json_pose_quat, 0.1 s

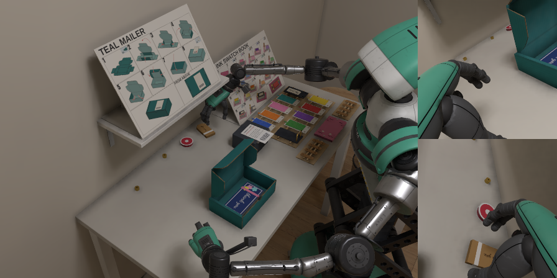R 598 -321 97, 1 3 -100, 87 50 3, 66, tips 15 8 125, 24 88 125, 6 89 125, -10 40 66, -21 39 59. L 571 318 123, -11 -42 -90, -56 78 -29, 85, tips 15 3 124, 24 -97 125, 7 -97 125, -10 -40 66, -22 -39 59. Base. Camera 524 1011 1112, 6 -76 -64, -100 -7 -1
{"right": {"position": [0.598, -0.321, 0.097], "rotation": [0.003, -0.500, -0.866, -0.017], "gripper": 0.066, "thumb": [0.015, 0.008, 0.125], "index": [0.024, 0.088, 0.125], "middle": [0.006, 0.089, 0.125], "ring": [-0.010, 0.040, 0.066], "little": [-0.021, 0.039, 0.059]}, "left": {"position": [0.571, 0.318, 0.123], "rotation": [0.113, 0.276, -0.936, 0.189], "gripper": 0.085, "thumb": [0.015, 0.003, 0.124], "index": [0.024, -0.097, 0.125], "middle": [0.007, -0.097, 0.125], "ring": [-0.010, -0.040, 0.066], "little": [-0.022, -0.039, 0.059]}, "base": [0.000, 0.000, 0.000]}

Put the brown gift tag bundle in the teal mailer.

{"right": {"position": [0.631, -0.339, 0.077], "rotation": [0.001, -0.502, -0.865, -0.007], "gripper": 0.072, "thumb": [0.015, 0.004, 0.124], "index": [0.024, 0.091, 0.125], "middle": [0.006, 0.091, 0.125], "ring": [-0.010, 0.040, 0.065]}, "left": {"position": [0.571, 0.318, 0.122], "rotation": [0.114, 0.276, -0.935, 0.189]}}
